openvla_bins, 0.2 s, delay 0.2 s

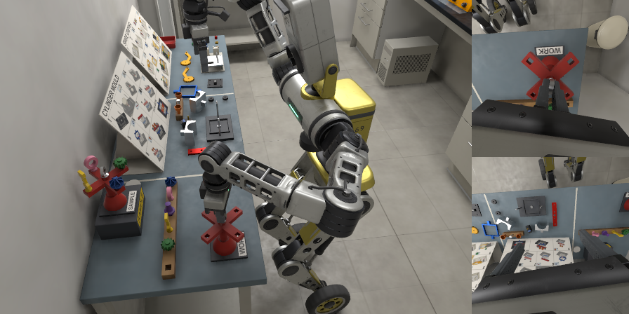R -109 -307 1168, 4 74 67, 26 64 -72, 110. L -38 156 982, 4 74 67, -18 67 -72, 8. Base. Camera 915, -4 -74 -67

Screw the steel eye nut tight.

128 128 128 128 128 128 255 128 128 128 129 129 128 83 128 128 128
